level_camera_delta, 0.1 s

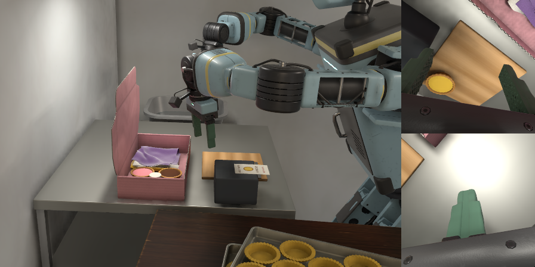R 6 406 1519, -26 91 -33, -80 -1 60, 0. L 24 459 1205, 12 99 6, -41 -1 91, 83. Base. Camera 580, 1 35 94, 100 -3 0

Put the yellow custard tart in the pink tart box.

L527499508500513499500 B500500500
